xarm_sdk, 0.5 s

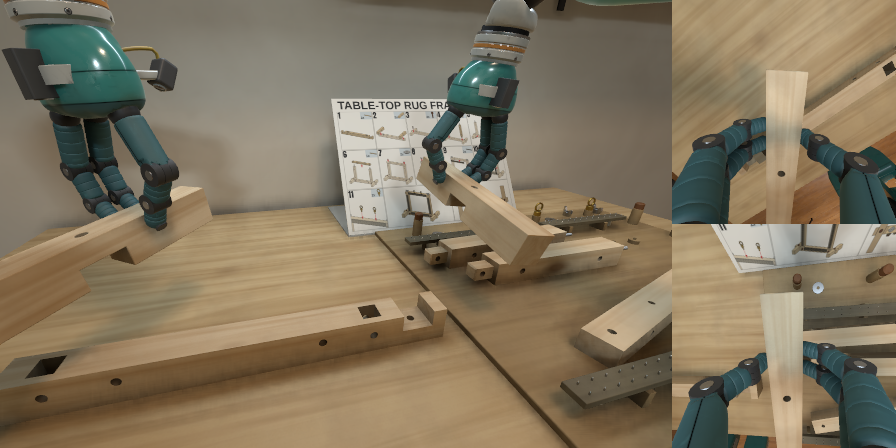R 580 -283 159, 15 11 -98, 2 -99 -11, 29, tips 0 -22 144, 12 24 146, -12 24 146. L 499 108 161, 5 -7 -100, -60 -80 2, 29, tips 0 23 145, 12 -23 146, -12 -23 146. Base. Head -13 22. Camera 198 -19 257, 90 -20 -38, -22 -98 0
right.set_servo_cartesian([580.3, -282.8, 158.7, -173.8, -8.7, 0.4])
right.set_gripper_position(193)
right.move_thumb(0.0, -22.2, 144.1)
right.move_index(11.5, 23.6, 145.9)
right.move_middle(-11.5, 23.6, 146.1)
left.set_servo_cartesian([499.3, 107.8, 161.3, 178.7, -4.6, -36.8])
left.set_gripper_position(193)
left.move_thumb(0.0, 22.6, 144.6)
left.move_index(11.5, -23.1, 146.3)
left.move_middle(-11.5, -23.1, 146.4)
base.move(0.0, 0.0, 0.0)
head.move(-12.6, 22.4)

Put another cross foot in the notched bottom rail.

right.set_servo_cartesian([580.1, -283.6, 159.2, -173.7, -8.7, 0.4])
right.set_gripper_position(93)
right.move_thumb(0.0, 19.0, 119.4)
right.move_index(11.5, -14.2, 126.1)
right.move_middle(-11.5, -14.2, 126.2)
left.set_servo_cartesian([499.0, 106.9, 162.0, 178.8, -4.4, -36.8])
left.set_gripper_position(95)
left.move_thumb(0.0, -19.5, 118.6)
left.move_index(11.5, 15.8, 126.3)
left.move_middle(-11.5, 15.8, 125.5)
base.move(-2.3, 21.2, 1.5)
